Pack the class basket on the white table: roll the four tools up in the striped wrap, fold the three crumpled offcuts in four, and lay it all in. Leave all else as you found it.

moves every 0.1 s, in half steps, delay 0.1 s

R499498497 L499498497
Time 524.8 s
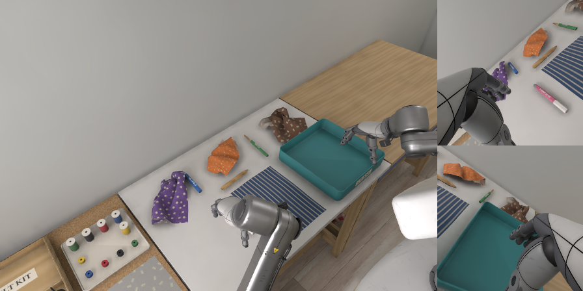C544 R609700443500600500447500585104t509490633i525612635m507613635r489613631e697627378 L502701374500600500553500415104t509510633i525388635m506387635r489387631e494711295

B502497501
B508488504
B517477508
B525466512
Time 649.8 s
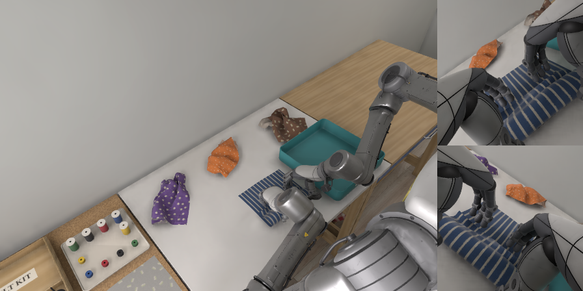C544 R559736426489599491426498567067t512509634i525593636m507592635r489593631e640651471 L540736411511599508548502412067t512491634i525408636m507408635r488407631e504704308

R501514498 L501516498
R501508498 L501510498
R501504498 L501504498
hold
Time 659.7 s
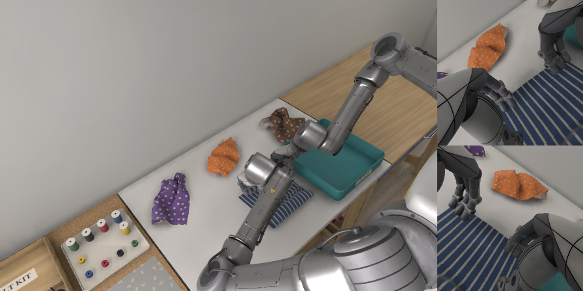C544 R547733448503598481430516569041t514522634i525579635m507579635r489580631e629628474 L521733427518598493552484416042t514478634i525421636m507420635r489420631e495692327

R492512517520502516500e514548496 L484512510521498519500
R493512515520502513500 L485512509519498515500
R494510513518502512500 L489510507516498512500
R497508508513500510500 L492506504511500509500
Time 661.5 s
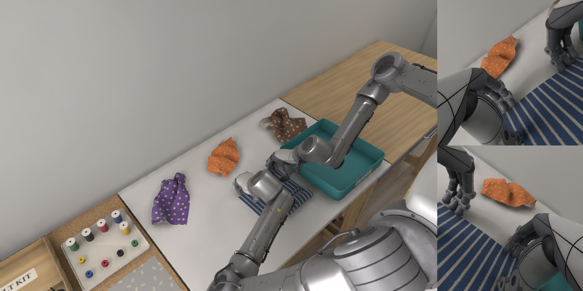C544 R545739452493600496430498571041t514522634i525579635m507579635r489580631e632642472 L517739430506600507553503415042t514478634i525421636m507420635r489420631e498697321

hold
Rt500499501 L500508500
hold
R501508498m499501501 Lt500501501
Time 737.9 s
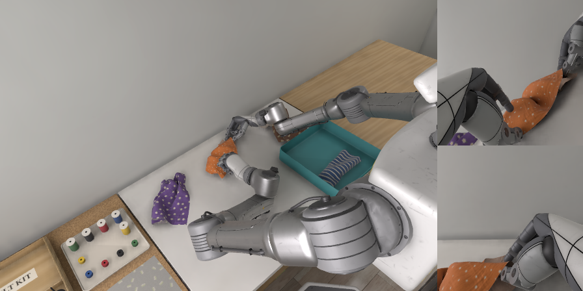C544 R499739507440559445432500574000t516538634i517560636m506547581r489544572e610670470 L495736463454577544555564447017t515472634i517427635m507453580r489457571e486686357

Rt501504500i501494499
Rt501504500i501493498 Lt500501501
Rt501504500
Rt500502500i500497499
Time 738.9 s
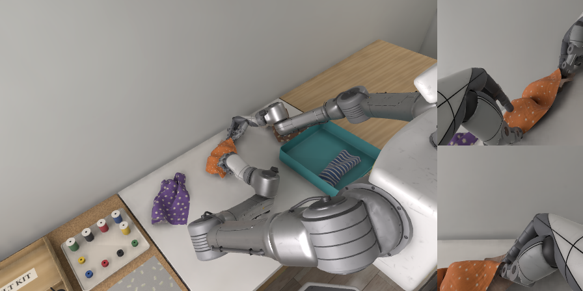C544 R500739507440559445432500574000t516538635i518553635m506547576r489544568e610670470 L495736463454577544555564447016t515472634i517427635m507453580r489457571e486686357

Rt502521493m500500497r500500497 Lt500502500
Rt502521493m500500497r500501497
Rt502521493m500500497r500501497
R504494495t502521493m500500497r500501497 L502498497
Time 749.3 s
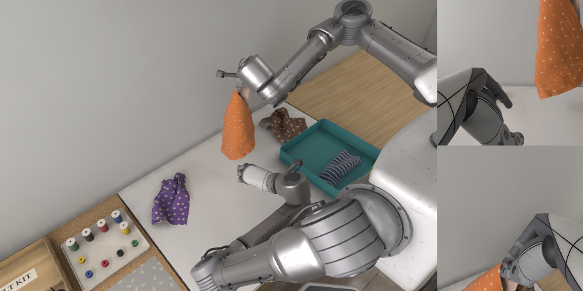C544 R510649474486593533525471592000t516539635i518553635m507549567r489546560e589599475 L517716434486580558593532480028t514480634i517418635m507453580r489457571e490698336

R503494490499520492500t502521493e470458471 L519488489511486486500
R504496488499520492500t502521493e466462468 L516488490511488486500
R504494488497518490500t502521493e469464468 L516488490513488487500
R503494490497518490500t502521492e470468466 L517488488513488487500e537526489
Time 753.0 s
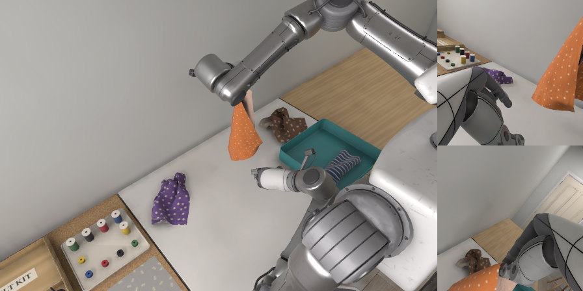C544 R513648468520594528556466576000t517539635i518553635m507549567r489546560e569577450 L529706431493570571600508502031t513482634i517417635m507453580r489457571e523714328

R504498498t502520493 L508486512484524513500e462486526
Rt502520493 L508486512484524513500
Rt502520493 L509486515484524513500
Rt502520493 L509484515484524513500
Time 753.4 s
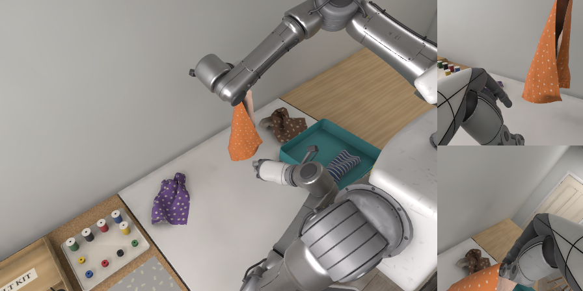C544 R513648468520594528556466576000t517539635i518553635m507549567r489546560e569577450 L531704433498578563597517483031t513482634i517417635m507453580r489457571e516712334

Rt502520493 L509486515484524513500
Rt502520493 L510486513484524513500
Rt502520493 L510486513484524513500e467478532
Rt502520493 L510484513484524513500
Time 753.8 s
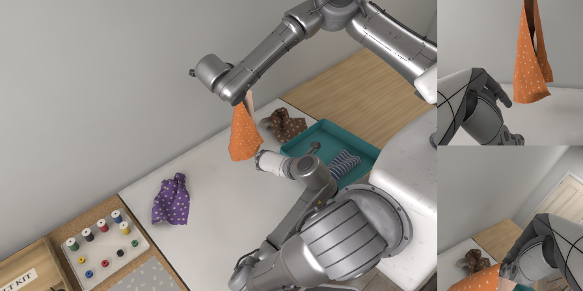C544 R513648468520594528556466576000t517539635i518553635m507549567r489546560e569577450 L533702436500584554590523464031t513482634i517417635m507453580r489457571e510708340

Rt502520493 L509486515482524514500
Rt502520493 L509486515482524514500
Rt502520493 L510486513484522513500
Rt502520493 L513486516486520514500
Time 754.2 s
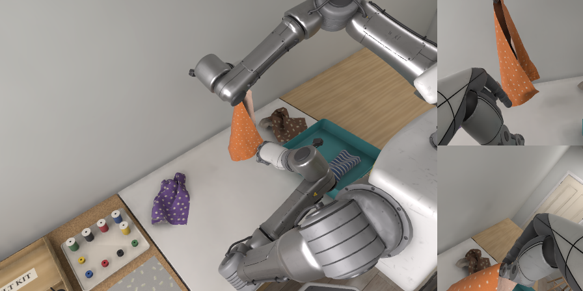C544 R513648468520594528556466576000t517539635i518553635m507549567r489546560e569577450 L534699439499591541579526444031t513482634i517417635m507453580r489457571e505704347

Rt502520493 L515486520484518518500e483472548
Rt502520493 L517488524482514519500e491470559
Rt502520493 L519488528483508522500e503472567
Rt502520493 L522488530483504525500e514472570
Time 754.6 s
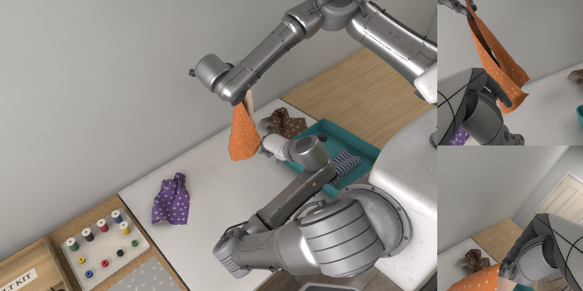C544 R513648468520594528556466576000t517539635i518553635m507549567r489546560e569577450 L537697444490595530569529433031t513482634i517417635m507453580r489457571e504698359

Rt502520493 L525488530483504528500
Rt502520493 L525490530483504528500e530476559
Rt502520493 L522490530483504528500e556498542
Rt502520493 L523490529483504528500e573512530
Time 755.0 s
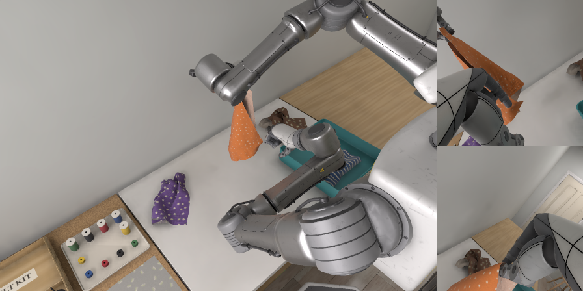C544 R513648468520594528556466576000t517539635i518553635m507549567r489546560e569577450 L541695450471594519561533428031t513482634i517417635m507453580r489457571e511694371

Rt502520493 L525492530484504526500e573510527
Rt502520493 L525492530484504526500e563500530
Rt502520493 L522492530484502526500e553492529
Rt502520493 L519492531484502526500e545486530
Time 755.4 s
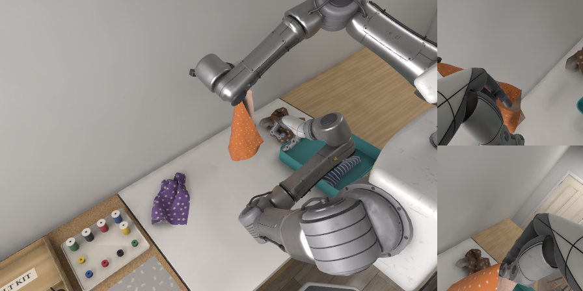C544 R513648468520594528556466576000t517539635i518553635m507549567r489546560e569577450 L545693456454588508552534422031t513482634i517417635m507453580r489457572e526694377

Rt502520493 L516494528484504526500e535484530
Rt502520493 L503498528484502526500e518480529
Rt502520493 L488502528489500524500
Rt502520493 L472508526489496520500e484474523
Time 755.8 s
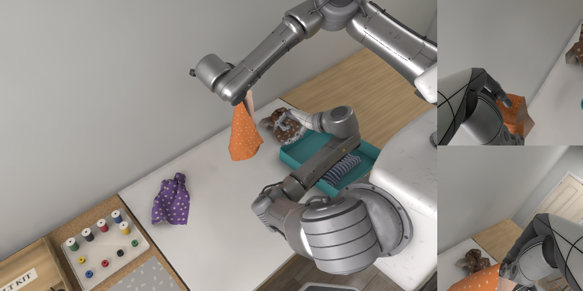C544 R513648468520594528556466576000t517539635i518553635m507549567r489546560e569577450 L545692462440580499546534418031t513482634i517417635m507453580r489457571e531690384

Rt502520493 L464510523492496517500e475474521
Rt502520493 L468508515494496511500e478480515
Rt502520493 L481504508497498508500e483488509
Rt502520493 L493500502e491494505
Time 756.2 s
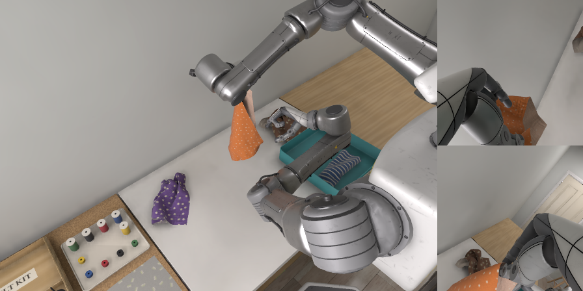C544 R513648468520594527556466576000t517539635i518553635m507549567r489546560e569577450 L538694466431572492545534417031t513482634i517417635m507453580r489457571e527686387

Rt502520493 L498498499
Rt502520493
Rt502520493
Rt502520493
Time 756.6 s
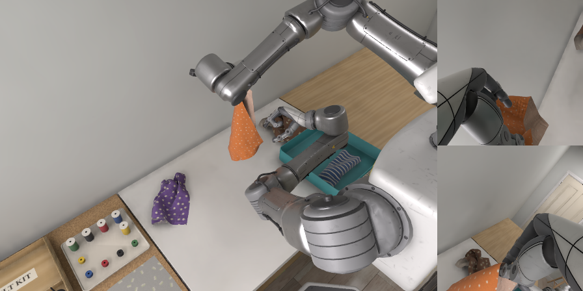C544 R513648468520594527556466576000t517539635i518553635m507549567r489546560e569577450 L538694466431572493544534417031t513482634i517417635m507453580r489457571e526686387

Rt502520493
Rt502520493
Rt502520493 L500498497
Rt502520493
Rt502520493
Rt502520493
Rt502520493
Rt502520493 Lt501496500i500503500
Rt502520493 L498500496t500498500i499501500
Rt502520493 L494504495t500493499i500506499m500500499r500500499
Rt502520493 L488508493t501498500i500502500m500499500r499500500e482496496
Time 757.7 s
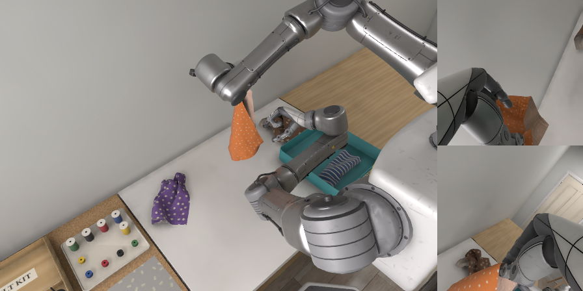C544 R513648468520594527556466576000t517539635i518553635m507549567r489546560e569577450 L537695466431572493544534417027t514479634i516419635m507453580r489457571e525686387

Rt502520493 L481512492t500498500i500503500m500499500r500500499e471494495
Rt502520493 L475516490t501492499i501508499m500500498r500500498e465494493
Rt502520493 L472520488t500499500i500501500m500501500r501500500e465498490
Rt502520493 L474520484t500499500i500501500r500500501e470502486
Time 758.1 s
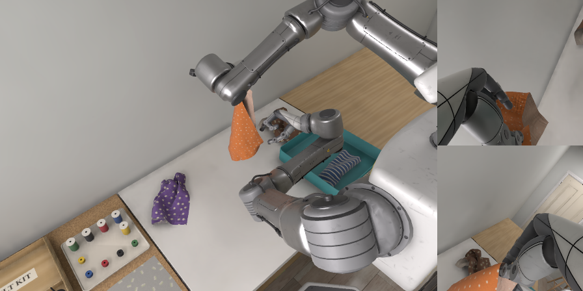C544 R513648468520594527556466576000t517539635i518553635m507549567r489546560e569577450 L532698465431572493544535417019t515474634i517425635m507453579r489457570e519685385

Rt502520493 L476520486t500495499i500505499m500500499r500499500
Rt502520493 L480518487t500501500i500499500m500500501r500500501
Rt502520493 L484514488t500495499i500504499m500499500r500500499
Rt502520493 L491510493t499504501i499497501m500500502r500500501
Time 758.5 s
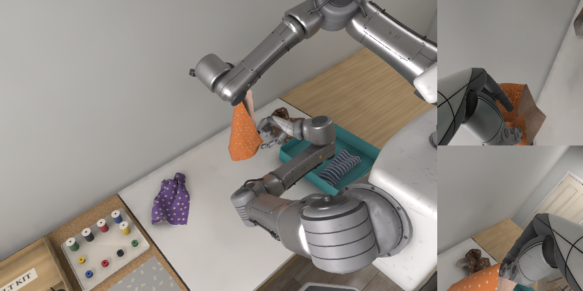C544 R513648468520594528556466576000t517539635i518553635m507549567r489546560e569577450 L527702462431572493544535417017t515472633i517425635m507453579r489456571e515687381

Rt502520493 L495504496
Rt502520493 L500500497r500500501
Rt502520493 Lt500499500
Rt502520493 Lt501495500i500504500
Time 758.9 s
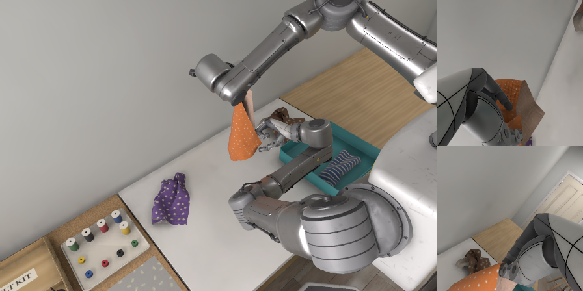C544 R513648468520594527556466576000t517539635i518553635m507549567r489546560e569577450 L526703462431572493544534417021t514475634i516423635m507453580r489456571e514688381

Rt502520493 Lt501494500i500505500
Rt502520493 Li500505500
Rt502520493 Lt501496500i500505500
Rt502520493 Lt501496500i500505500
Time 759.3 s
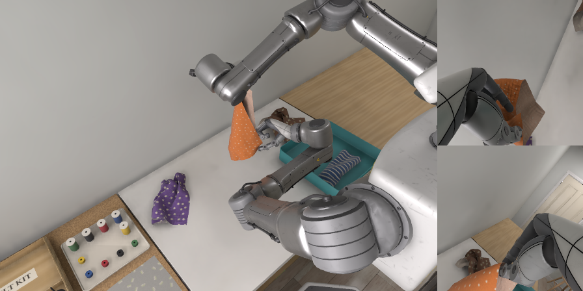C544 R513648468520594528556466576000t517539635i518553635m507549567r489546560e569577450 L526703462431572493544534417012t515469634i516428636m507453580r489456572e514688381

Rt502520493 Li500505500
Rt502520493 Lt500496500i500505500
Rt502520493 Lt501496500i501505500
Rt502520493 Lt501496500i501506500
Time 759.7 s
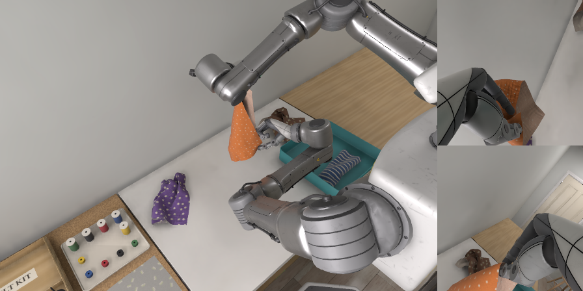C544 R513648468520594528556466576000t517539635i518553635m507549567r489546560e569577450 L526703462431572493544534417005t516465634i517434636m507453580r489456572e514688381

Rt502520493 Lt501496500i501506500
Rt502520493 Lt500496500i500506500
Rt502520493 Lt500496500i500506500
Rt502520493 Lt501496500i501506499
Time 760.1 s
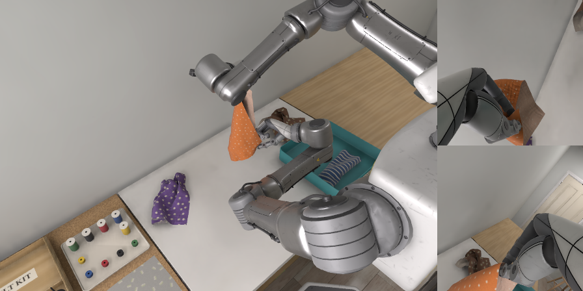C544 R513648468520594528556466576000t517539635i518553635m507549567r489546560e569577450 L526703462431572493544534417000t517460634i517441636m507453580r489456572e514688381

Rt502520493 Lt501496500i501506498
Rt502520493 Lt501496500i501506498
Rt502520493 Lt501495500i501505499
Rt502520493 Lt501493499
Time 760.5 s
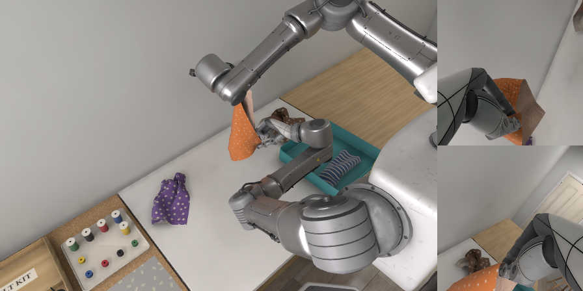C544 R513648468520594528556466576000t517539635i518553635m507549567r489546560e569577450 L526703462431572493544534417000t517459635i518444636m507453580r489456572e514688381

Rt502520493 Lt501492497i501505498m500500499r500500499
Rt502520493 Lt502484495i502513495m500500497r500500497
Rt502520493 Lt503478492i503519492m500500496
Rt502520493 Lt502478492r500500497
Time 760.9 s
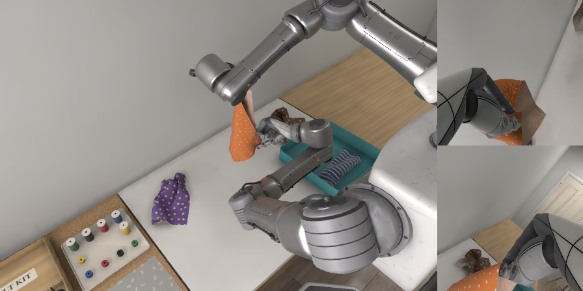C544 R513648468520594528556466576000t517539635i518553635m507549567r489546560e569577450 L526703462431572493544534417000t517458635i518444636m507453578r489456569e514688381

Rt502520493 Lt502479492m500500497r500500497
Rt502520493 Lt502479492m500500497r500500497
Rt502520493 Lt502479492i503519492m500500497r500500497
Rt502520493 Lt502479492m500500497r500500497
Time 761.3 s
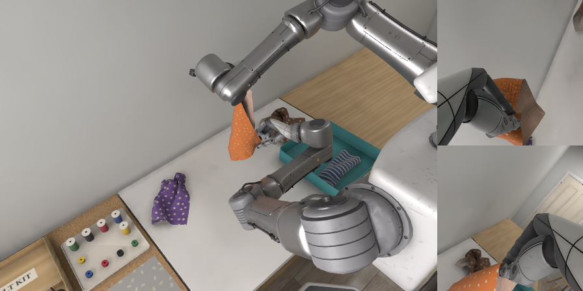C544 R513648468520594528556466576000t517539635i518553635m507549567r489546560e569577450 L526703462431572493544534417000t517458635i518444636m507453575r489456566e514688381

Rt502520493 Lt502479492m500500497r500499497
Rt502520493 Lt502480493m500500497r500499497
Rt502520493 Lt502480493i501520492m500500497
Rt502520493 Lt502480493m500499497r500499498
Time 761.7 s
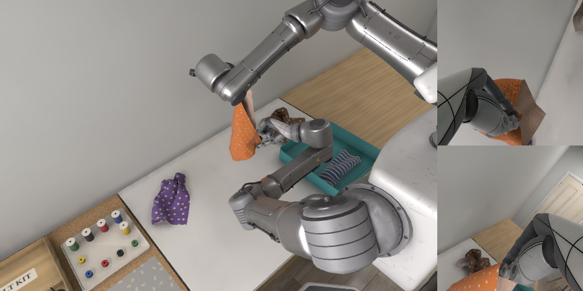C544 R513648468520594527556466576000t517539635i518553635m507549567r489546560e569577450 L526703462431572493544534417000t517457635i520443636m507453571r489455562e514688381

Rt502520493 Lt502480493
Rt502520493 Lt503478492m500499498r500499499
Rt502520493 Lt503477492m500499499r500499499
Rt502520493 Lt503477492i503520492
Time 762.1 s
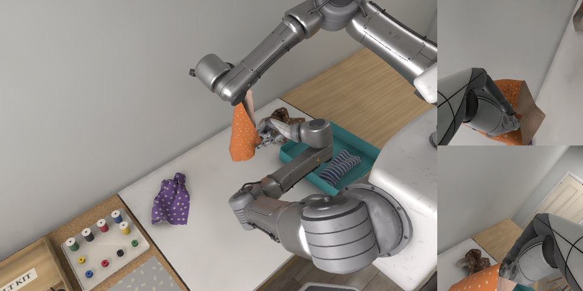C544 R513648468520594528556466576000t517539635i518553635m507549567r489546560e569577450 L526703462431572493544534417000t517458636i519445636m507452568r489454561e514688381

Rt502520493 Lt503477492
Rt502520493 Lt503477492
Rt502520493 Lt503476492
Rt502520493 Lt503476492
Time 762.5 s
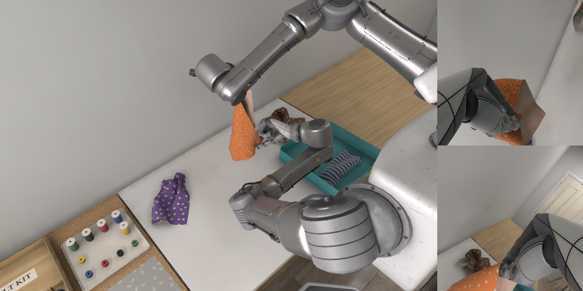C544 R513648468520594527556466576000t517539635i518553635m507549567r489546560e569577450 L526703462431572493544534417000t517458636i518445636m507451568r489454560e514688381

Rt502520493 Lt503476491
Rt502520493 Lt503476491
Rt502520493 Lt503476491
Rt502520493 Lt503476491
Rt502520493 Lt503476491
Rt502520493 Lt503476491
R502498497500496500500t502520493e498492493 L501498496500504497500t503476491
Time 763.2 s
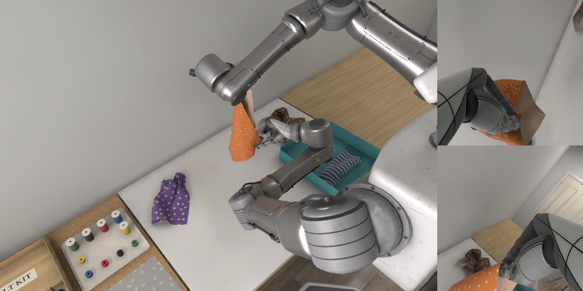C544 R513648468520594528556466576000t517539635i518553635m507549567r489546560e569577450 L526703462431572493544534417000t517458636i518445636m507451568r489454560e514688381

R505500497500488500500t502520493e503478490 L500496490499510494500t503476491
R507500495500480500500t502520493 L499492482496516492500t503476491
R508502493499474502500t502520493 L497490478496522489500t503476491
R508504496497470500500t502520493e527496527 L500490477496526486500t503476491
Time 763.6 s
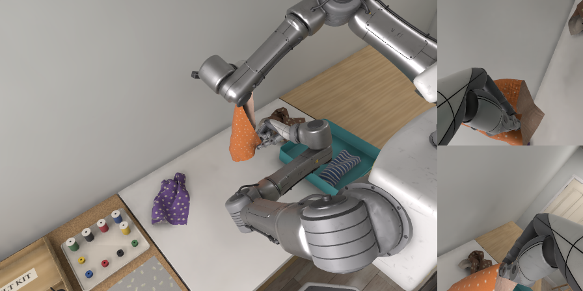C544 R514648468516594530545466582000t517539635i518553635m507549567r489546560e572572450 L526703459435576499537530412000t517458636i518445636m507451568r489454560e509689376

R510504500497468500500t502520493 L499492476494528488500t503476491
R511504499497466500500t502521493 L499492476494528488500t503476491
R510502497499466502500t502521493 L497490475494528485500t503476491
R511502496499466502500t502521493 L497490475494528485500t503476491e453494463
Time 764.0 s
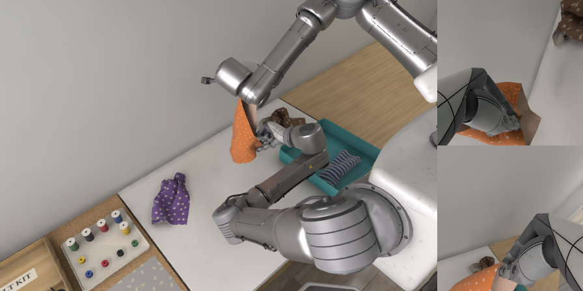C544 R515649468509595531524467591000t517539635i518553635m507549567r489546560e579570456 L526701455443582508520524405000t517459636i518445635m507451568r489454560e499689368

R511502496499468502500t502521493 L497490475496526486500t503476491e452492464
R510502497497468500500t502520492 L499490476496526486500t503476491
R510504497497468500500t502520492 L497490478493528487500t503476491
R511504499497470500500t502521492 L493490479489528488500t503476491
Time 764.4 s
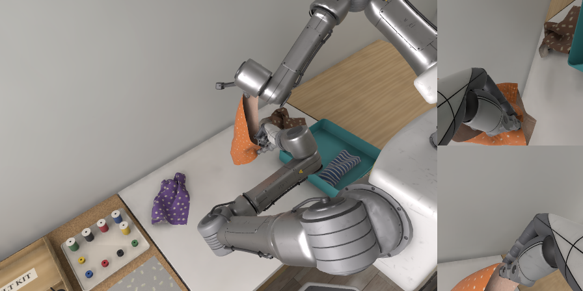C544 R516650467501595531501469595000t516538635i518553635m507549567r489546560e587568461 L526700450454588515502519402000t517459636i518445635m507451568r489454560e490688360

R513504500497476500500t502521493 L491490480487528490500t503476491
R513504500497480500500t502521493 L486490482485526493500t503476491
R511506499497480500500t502521493e528500517 L484490482484526495500t503476491
R513504500496482499500t502521493 L482488484481528495500t503476491
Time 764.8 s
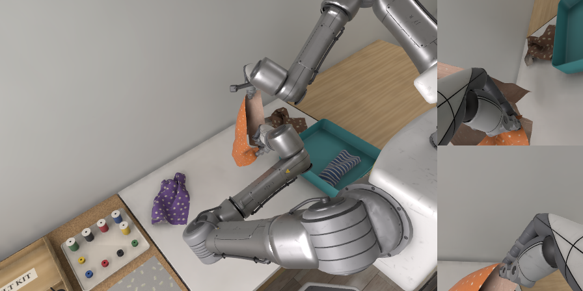C544 R518652468496596529485470594000t516538635i518553635m507549567r489546560e593568465 L523698446462591514483508402000t517459636i518446635m507451568r489454560e481683355

R513504500496484499500t502521493 L482488484481528495500t503476491
R514504501497484500500t502521493 L484488485481528495500t503476491
R514506501497482500500t502521493 L484488485481528495500t503476491
R514506501496482499500t502521493 L485488483481526495500t503475491
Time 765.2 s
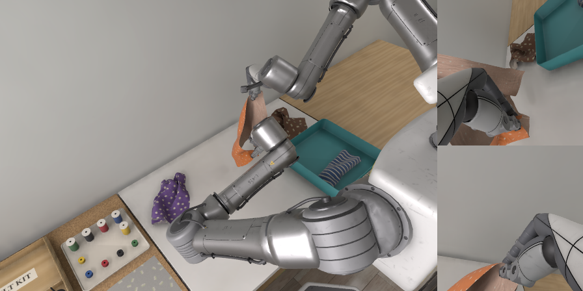C544 R520653468493596527475472593000t516538635i518553635m507549567r489546560e600568469 L520697443467594509465497406000t517459636i518446635m507451568r489454560e472674352

R513506500496482499500t502521493 L485488483481526495500t503475492
R513504500496484499500t502521493 L484488485481528495500t503475492e467448497
R513504500497484498500t502521493 L484490485481528495500t503475491e468448495
R513506500496482499500t502521493 L484490485481526495500t503475491i503520491
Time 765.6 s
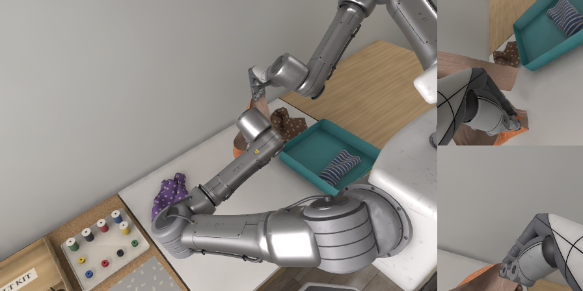C544 R523654468491597523463476590000t516539635i518553635m507549567r489546560e606569472 L517695440471596502447486416000t517459636i518445635m507451568r489454560e466664351

R513506500497482500500t502521493 L484490485481526495500t503475491
R514506501497484500500t502521493 L484488485482526496500t503475491i503520491
R513504500497484500500t502521493 L484488485482528496500t503476491
R513504500496486499500t502521493 L484486485482528496500t503476491
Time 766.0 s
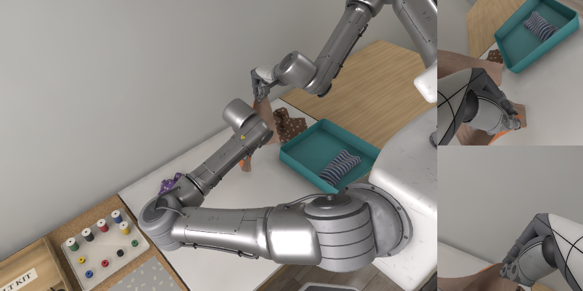C544 R525656468489597519451478584000t516539635i518553635m507549567r489546560e613572476 L513693436473596495429477433000t517458636i519445636m507451568r489454560e461655351

R514506498497488498500t502521493e522504507 L486482486484528498500t503476491
R514506496498492499500t502521492e516502505 L487480487486530502500t503476491
R512506494497494500500t502521492 L486478489486530504500t503476491
R512504494496496499500t502521493 L485476490486530504500t503476491
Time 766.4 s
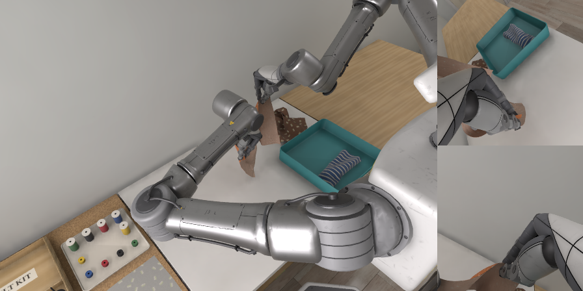C544 R527658468489598517445480581000t516538635i518553635m507549567r489546560e617572477 L509689433471595490417470453000t517458636i519445636m507451568r489454560e460648354

R512504494497496498500t502521493 L486476492489530504500t503476491
R511504493t502521493 L487476490489530504500t503476491
R511506493498496499500t502521493 L486476489488530506500t503476491
R512506494497496498500t502521493 L486476489488530506500t503476491
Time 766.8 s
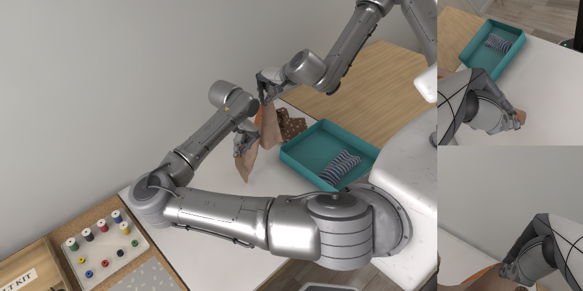C544 R529659467490598515442482580000t516539635i518553635m507549567r489546560e619573478 L506684432466593490410464475000t517458636i519445636m507451568r489454560e459641358

R514506496t502521493 L486476489488532506500t503476491
R512504494498498499500t502521493 L486476489488532506500t503476491
R511504493498496499500t502521493 L486476489488530506500t503476491
R511506493497496498500t502521492 L486476489488530506500t503476491
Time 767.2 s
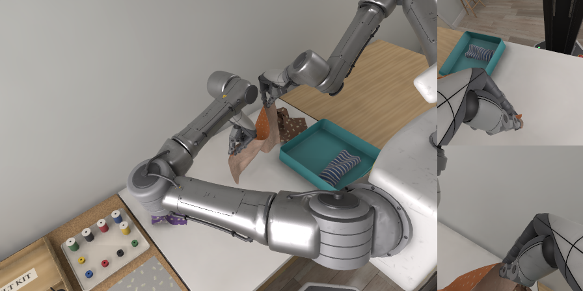C544 R532660466491599513441484579000t516539635i518553635m507549567r489546560e621574478 L502680430461591490408460497000t517458636i519445636m507451568r489454560e460635362

R511506493t502521492 L487478490489530504500t503476491e505468522
R511504493498498499500t502521493 L488478493491532505500t503476491e504454521
R509504495t502521493 L489478494493532505500t503476491e502446517
R508504496500498500500t502521493 L489478494496532505500t503476491e500442510
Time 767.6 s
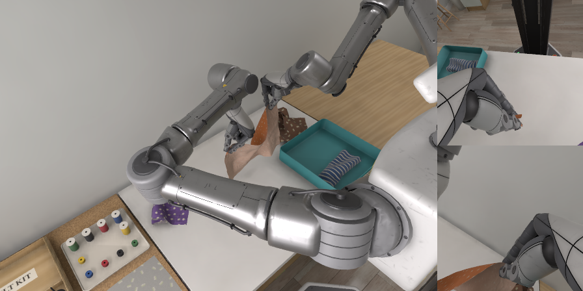C544 R533662465491599511439486578000t516538635i518553635m507549567r489546560e623574479 L499675429455589494412457521000t517458636i519445636m507451568r489454560e460626365

R507504495t502521493 L491478495496532505500t503476491e501456508
R504502495t502521493 L490478497496532505500t503476491e504466511
R504502495t502521493e496506502 L490480497496532505500t503476491e505460509
R504502495t502521493e497502500 L490480497499532504500t503476491e505450507
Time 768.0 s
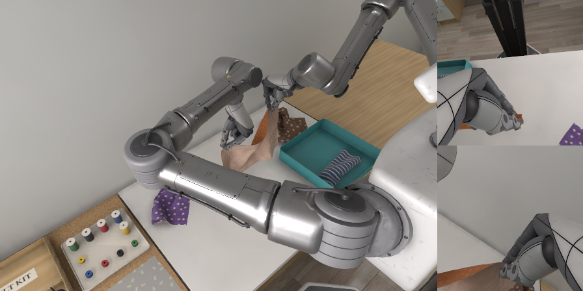C544 R534663464491599511439486578000t516539635i518553635m507549567r489546560e623575479 L496671429452588503421455542000t517458636i519445636m507451568r489454560e460617366

R505502494t502521493 L491480498499532504500t503476491e505446504
R505502494t502521492 L491478495499532504500t503476491e505460504
R504502495t502521492 L492478497498532503500t503476491e505470504
R504502495t502521493 L491482498498528503500t503476491e508464506
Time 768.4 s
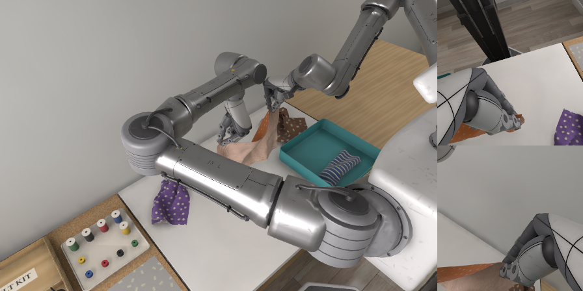C544 R535664464491599511439486578000t516539635i518553635m507549567r489546560e623575479 L494667429451586513435454560000t517458636i519445636m507451568r489454560e461607366

Rt502521493 L492486497498522503500t503476491e506468502
R502500497t502521493 L497490498500514503500t503476491e505484504
Rt502521493 L500494497t503476491
Rt502521493 Lt503476491
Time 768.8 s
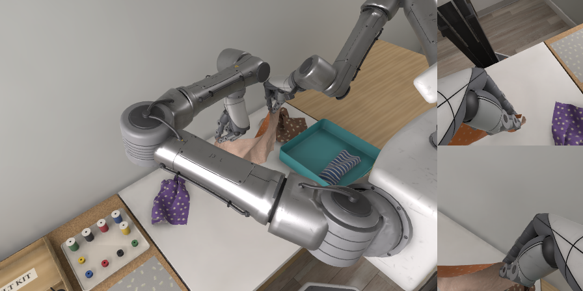C544 R535664463491599511439486578000t516539635i518553635m507549567r489546560e623575479 L493665429452586519445453569000t517458636i519445636m507451568r489454560e461602366

Rt502521493 Lt503476491
Rt502521493 Lt503476491
Rt502521493 Lt503476491
Rt502521492 Lt503476491
